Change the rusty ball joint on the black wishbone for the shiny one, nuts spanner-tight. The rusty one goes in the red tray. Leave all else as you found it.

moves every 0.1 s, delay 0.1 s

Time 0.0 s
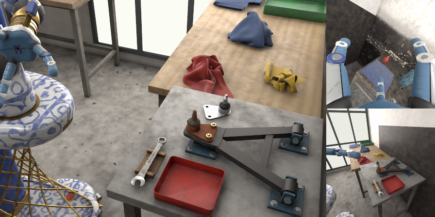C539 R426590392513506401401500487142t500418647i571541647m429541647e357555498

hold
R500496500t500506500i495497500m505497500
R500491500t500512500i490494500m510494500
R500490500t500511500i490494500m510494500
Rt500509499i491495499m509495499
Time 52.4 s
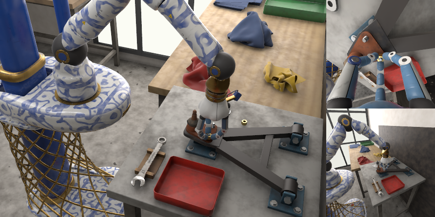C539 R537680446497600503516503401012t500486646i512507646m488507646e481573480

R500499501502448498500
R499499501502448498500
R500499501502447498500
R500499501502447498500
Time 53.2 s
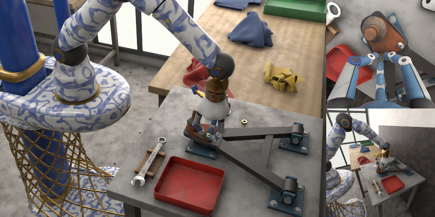C539 R537680446497600503599503516012t500486646i511507647m487506646e476572469

R500499501502447498500
R500499501502447498500
R500499501502447498500
R500499501502447498500
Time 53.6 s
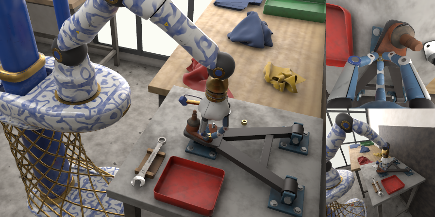C539 R537680446497600503558499581012t500485647i512506647m488506646e474573463

R500499501502448498500
R500499501502448498500
R500499501502447498500
R500499501502447498500
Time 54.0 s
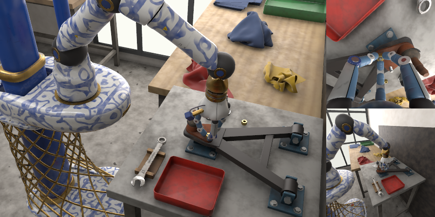C539 R537680446496600503485496599012t500485647i512506647m488506646e471575457

R500499501502447497500
R500499501502447497500
R500498501501459498500
R500499501501480499500t500514493i483490489m514493492
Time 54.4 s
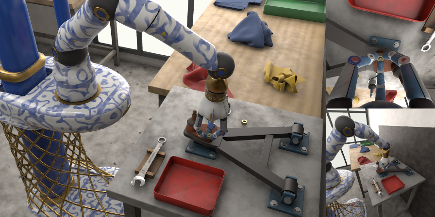C539 R537680446497600503419496558012t500486647i513506647m489507646e469577451

hold
hold
Rt500510495i487492492m510494494
Rt500503499i495497498m504498498
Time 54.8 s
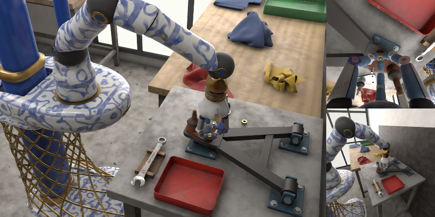C539 R537680446497600503410496543012t500486646i513506647m489507646e468578450

Rt500499500i501500500m499500500
Rt500499500i501501500
Rt500498500i501501500m498501500
R500500500500500500500t500498500i501501500m498501500
Rt500495499i504503499m495503500
Rt500496499i504504498m496502500
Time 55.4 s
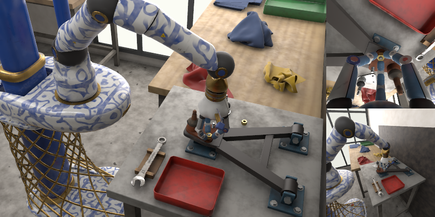C539 R537680446497600503410496543017t500483647i516507648m487508646e468578450

Rt500498500i502503499
hold
R500499500500504501500i499500500m499500500
R500499500499522501500
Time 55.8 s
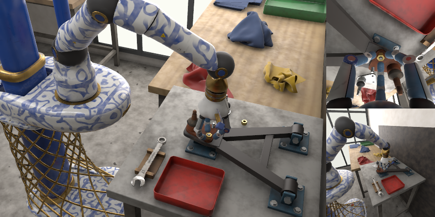C539 R537680446497600503410496543025t500479647i519511647m483510646e468578450

R500500500499541502500
R500500500499551502500
R500500500498553502500
R499500500498553502500
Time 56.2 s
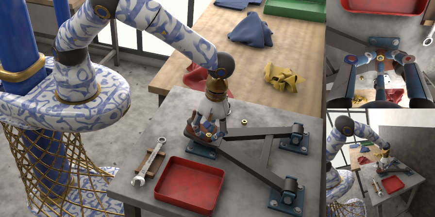C539 R537680446497600504442495581025t500480647i518510646m483510646e470576454

R500500500498553502500
R500500500498553503500
R500500500499552503500
R500500500499552502500
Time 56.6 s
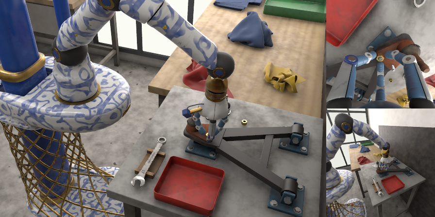C539 R537680446497600503517498598025t500480647i518510646m483510646e472574460

R500499500498553502500
R500499500498553502500
R500500500498553502500
R500500500498553502500
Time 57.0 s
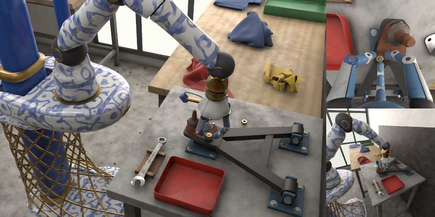C539 R537680446497600503581501558024t500480647i517510646m483510646e475572466

R500500500498553502500
R500500500499553502500
R500500500499552502500
R500500500498552502500
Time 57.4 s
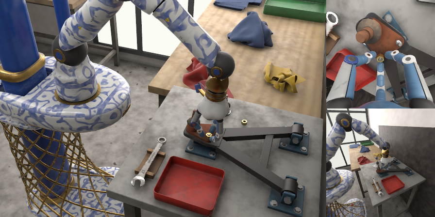C539 R537680446497600503599504483024t500480647i517510646m483510646e477572471

R500500500498553502500
R499500500498553502500
R499500499498553502500
R500500500498553502500
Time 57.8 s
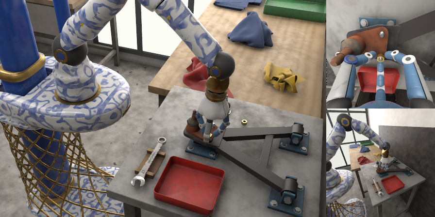C539 R537680446497600503558505419024t500480647i517510646m483510646e480572477

R500499500498553502500
R500500500498553502500
R500500500498553502500
R500500500498552502500
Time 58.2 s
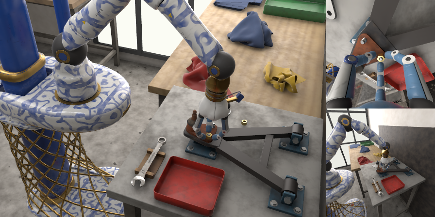C539 R537680446496600503483503401024t500480647i517510646m483510646e483573482

R500499500498552502500
R500500500498553501500
R500500500498553501500
R499500500498553502500
